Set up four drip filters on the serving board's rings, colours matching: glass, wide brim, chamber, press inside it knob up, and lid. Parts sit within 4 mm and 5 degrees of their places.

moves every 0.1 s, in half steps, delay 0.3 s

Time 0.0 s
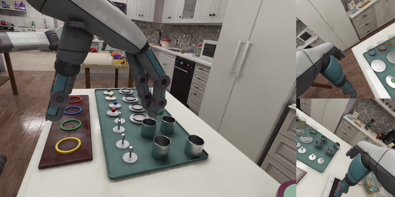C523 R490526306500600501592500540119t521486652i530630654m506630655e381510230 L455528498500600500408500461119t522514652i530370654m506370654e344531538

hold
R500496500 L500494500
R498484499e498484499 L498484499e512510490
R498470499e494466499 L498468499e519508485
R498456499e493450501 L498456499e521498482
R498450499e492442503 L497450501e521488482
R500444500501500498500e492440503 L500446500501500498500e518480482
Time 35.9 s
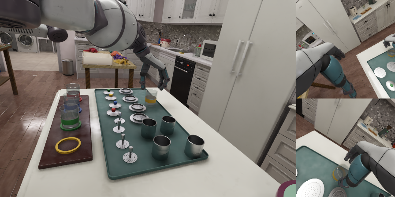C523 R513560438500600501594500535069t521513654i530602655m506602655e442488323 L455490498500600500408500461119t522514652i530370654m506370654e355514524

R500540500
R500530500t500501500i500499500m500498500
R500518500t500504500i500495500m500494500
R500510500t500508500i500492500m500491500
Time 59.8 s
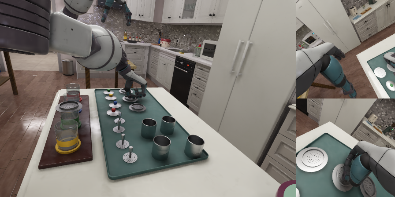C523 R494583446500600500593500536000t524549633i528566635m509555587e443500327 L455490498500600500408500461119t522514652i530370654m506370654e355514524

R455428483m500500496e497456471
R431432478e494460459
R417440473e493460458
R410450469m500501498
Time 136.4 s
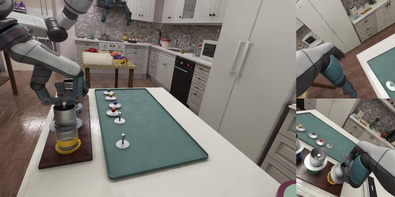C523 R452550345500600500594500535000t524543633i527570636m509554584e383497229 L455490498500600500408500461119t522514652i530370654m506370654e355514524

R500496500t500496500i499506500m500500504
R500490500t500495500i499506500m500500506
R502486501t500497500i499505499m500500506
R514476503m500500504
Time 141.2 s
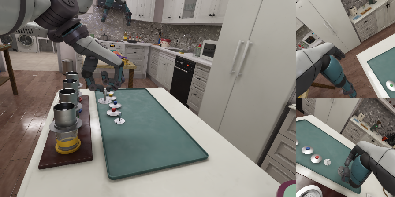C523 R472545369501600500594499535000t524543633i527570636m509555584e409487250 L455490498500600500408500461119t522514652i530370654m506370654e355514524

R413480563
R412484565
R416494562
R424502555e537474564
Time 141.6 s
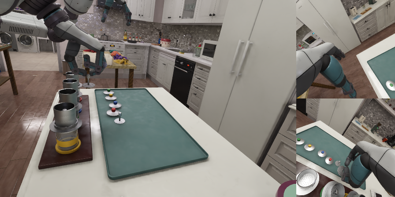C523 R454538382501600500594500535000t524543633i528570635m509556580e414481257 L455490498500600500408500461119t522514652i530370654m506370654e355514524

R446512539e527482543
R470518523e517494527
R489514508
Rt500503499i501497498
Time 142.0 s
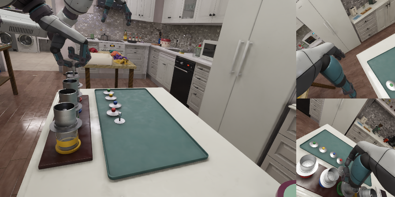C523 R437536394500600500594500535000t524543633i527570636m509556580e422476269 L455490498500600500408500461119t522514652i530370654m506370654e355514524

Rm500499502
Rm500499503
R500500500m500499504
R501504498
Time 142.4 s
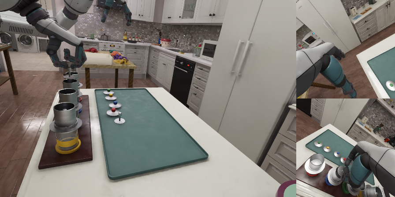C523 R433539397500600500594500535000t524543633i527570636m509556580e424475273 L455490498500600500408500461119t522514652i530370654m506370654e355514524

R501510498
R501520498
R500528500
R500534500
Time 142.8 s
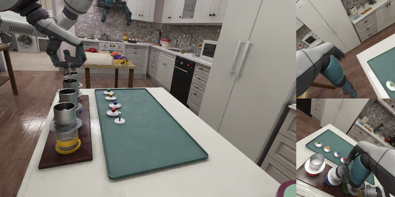C523 R433539397500600500594500535000t524543633i528570636m509555583e424475273 L455490498501600500408500461119t522514652i530370654m506370654e355514524

R500536500
R500530500e504512502
R500524500m500500501e503506504
R500514500e502506501
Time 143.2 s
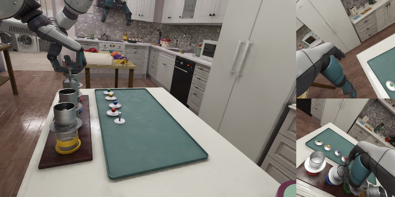C523 R433544397500600500594500535000t524543633i528570636m509555584e425478273 L455490498500600500408500461119t522514652i530370654m506370654e355514524

R500508500e500500496
Re500500500
hold
hold
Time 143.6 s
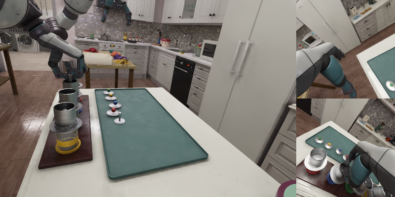C523 R433549397500600500594500535000t524543633i528570636m509555585e426480273 L455490498501600500408500461119t522514652i530370654m506370654e355514524

hold
R500502500t500502500i500498499
R500504500t500501500i500499500
Rt500499500i500501500
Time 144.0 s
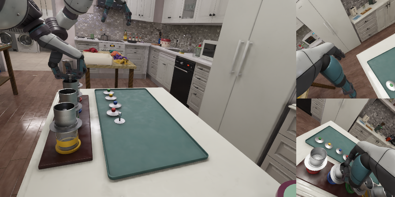C523 R433550397500600500594500535000t524543633i528570636m509555585e426480273 L455490498500600500408500461119t522514652i530370654m506370654e355514524

hold
R500498500t500498500i500502500
R500496500t500496500i499506500m500500503
R500492500t500496500i499507500m500500506
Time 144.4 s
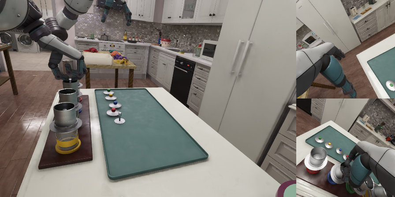C523 R433550397500600500594500535000t524543634i527570636m509555585e426480273 L455490498500600500408500461119t522514652i530370654m506370654e355514524

R503486499i499505500m500500506
R513478497t500499500m500500505
R527476496
R558488492t500498500i499503500
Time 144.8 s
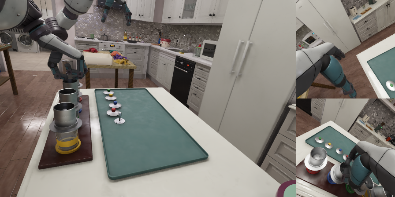C523 R433550397500600500594500535005t524540633i527575636m509554588e426480273 L455490498500600500408500461119t522514652i530370654m506370654e355514524

R588506487e490510481
R603522484e491516482
R605530485e495516488
R603538484e498522490
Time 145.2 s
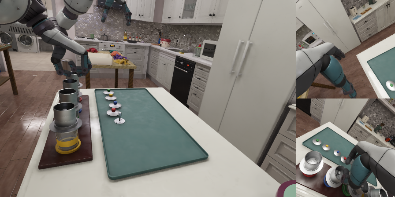C523 R439546396500600500594500535008t524538633i526578636m509554592e424480271 L455490498501600500408500461119t522514652i530370654m506370654e355514524

R600544484e502522496
R595550486e504518500
R588562487
R578568489
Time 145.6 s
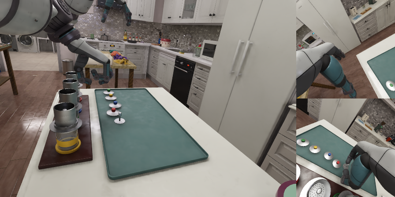C523 R460551393499600500594501535010t524537633i526580636m509554592e423483269 L455491498500600500408500461119t522514652i530370654m506370654e355514524

R561572491
R534562495
R514544498e504514505
R502522501
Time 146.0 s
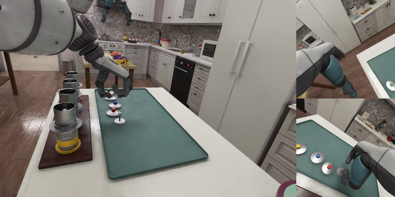C523 R478563390499600500594501535010t524537633i526580636m509554592e425488270 L455490498501600500408501461119t522514652i530370654m506370654e355514524

hold
hold
hold
R501508498
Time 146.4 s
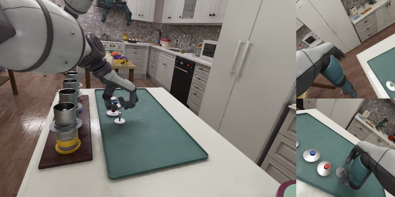C523 R483572389499600500594501535010t524537633i526580636m509554592e426491272 L455490498500600500408500461119t522514652i530370654m506370654e355514524

R500516500
R500520500
R500520500t500503500i500498500
R500514500t500506500i501494500
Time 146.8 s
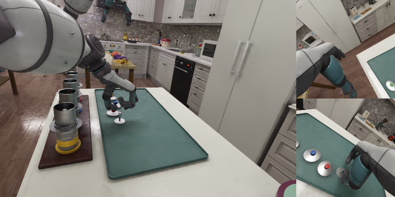C523 R483573390500600500594500535010t524537633i526580636m509554592e426492272 L455490498500600500408500461119t522514652i530370654m506370654e355514524

R500508500
Ri501494500
Ri500494500
Rt500501500i500494500
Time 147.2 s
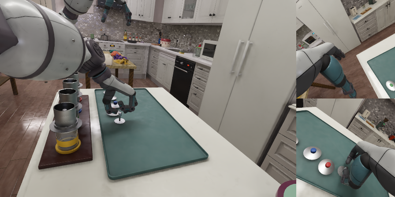C523 R483577389500600500594500535007t524539633i526578636m509554592e426494272 L455490498500600500408500461119t522514652i530370654m506370654e355514524

Rt500503500i501494500
Rt500504500i501494500
Rt500501499i500498498
Rt501503498i501496497m500500497
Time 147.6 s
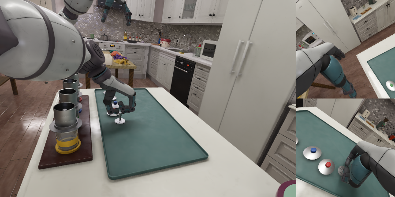C523 R483577390500600500594500535000t524543633i527571636m509554592e426494272 L455490498500600500408500461119t522514652i530370654m506370654e355514524

Rt501504497i501496496m500499496
R500500500t501505497i501495497
R500488500t501505498m500500496
R500472500m500500496
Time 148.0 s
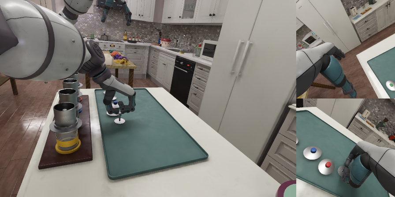C523 R483577389500600500594500535000t524543634i527569636m509554592e426494272 L455490498501600500408500461119t522514652i530370654m506370654e355514524

R494442503t501504498i501496498m500500496e496476495
R484420510t500503499i500497499m500500496e494462495
R459412524m500501498e497460501
R435420538m500501500e503464511
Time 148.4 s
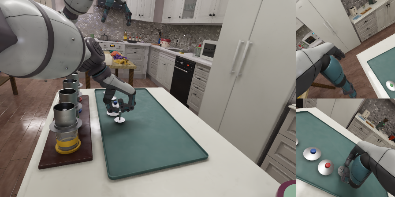C523 R483574389500600500594500535000t524543633i527569636m509554587e426493272 L455490498500600500408500461119t522514652i530370654m506370654e355514524

R415438546e511472522
R415436551t501504499i501496498e511464531
R410444552t501504498m500500499e516464540
R405450552t501505498i501495497m500500498e517466541
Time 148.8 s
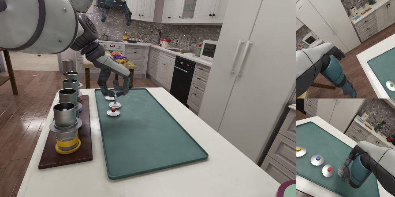C523 R475559393500600500594500535000t524543633i527569636m509555583e426486272 L455490498500600500408500461119t522514652i530370654m506370654e355514524

R404448554500498500500m500500497e517460549
R403454553m500501497
R403460553m500501497
R403462556e520460574
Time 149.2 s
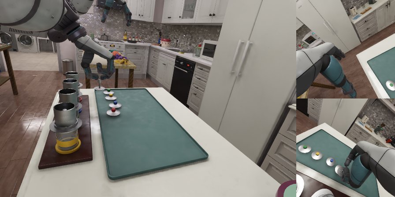C523 R457546404500600500594500535000t524543634i527569636m509555583e428479279 L455490498500600500408500461119t522514652i530370654m506370654e355514524

R405474557e521462581
R411486551e518468582
R437506535e515486557
R466520518
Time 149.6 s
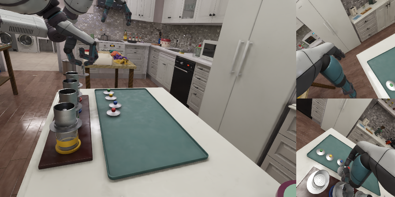C523 R437538415501600500593499536000t524543634i527569636m509556580e432471291 L455490498500600500408500461119t522514652i530370654m506370654e355514524

R488520505
Rt501504498i501496498
Rt501503499i501497499m500499502
Rt501503498m500499504
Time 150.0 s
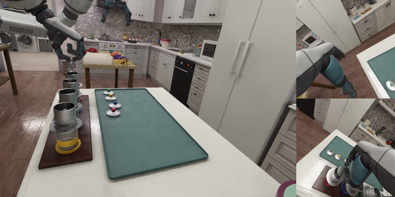C523 R423538422501600500593499536000t524543634i527569636m509556579e435468304 L455490498500600500408500461119t522514652i530370654m506370654e355514524

Rm500499504
R502504501m500500503
R503510499
R503520499
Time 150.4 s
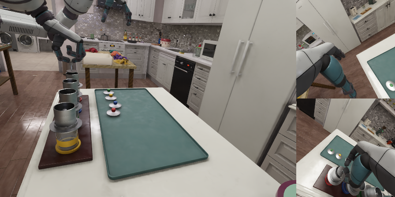C523 R423539422500600500593500536000t524543634i528569636m509555581e436468304 L455490498500600500408500461119t522514652i530370654m506370654e355514524

R500528500
R500534500
R500536500e505514503
R500532500
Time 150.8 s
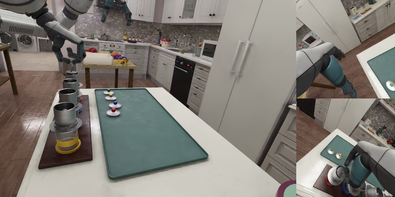C523 R424541422500600500593500536000t524543633i528569637m509555584e436469304 L455490498500600500408500461119t522514652i530370654m506370654e355514524

R500524500i500497498m500500501
R500514500
R500508500
hold
